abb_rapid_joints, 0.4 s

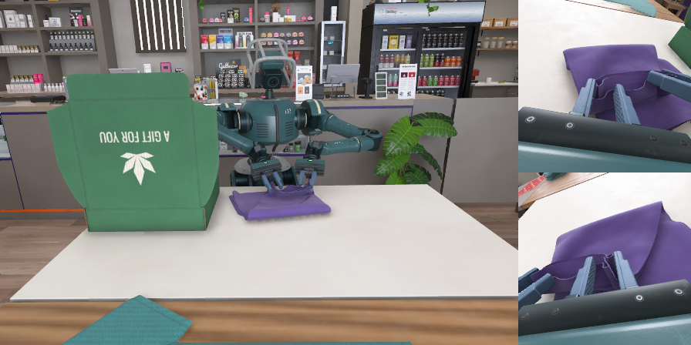R joints 110 36 -128 128 -164 71 -56, 516 -124 56, 90 8 -44, 2 -99 -14, 30. L joints 73 35 -88 119 13 -56 73, 520 -6 57, 78 -47 -40, -52 -86 0, 30. Torso joints 248. Base. Camera 1609 -460 472, -92 24 -30, 25 97 -2
T_ROB_R: MoveAbsJ [109.7,36.2,-128.1,128.2,-163.8,71.1,-55.8], vmax, fine, tool0;
T_ROB_R: g_MoveTo 30.2;
T_ROB_L: MoveAbsJ [73.4,34.7,-88.4,118.6,12.8,-56.1,73.3], vmax, fine, tool0;
T_ROB_L: g_MoveTo 30.0;
Set_torso [247.9];
Set_base [0.0,0.0,0.0];

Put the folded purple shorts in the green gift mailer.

T_ROB_R: MoveAbsJ [111.1,36.1,-128.2,131.3,-161.4,72.6,-55.0], vmax, fine, tool0;
T_ROB_L: MoveAbsJ [73.8,35.5,-88.2,122.0,15.1,-58.8,73.2], vmax, fine, tool0;
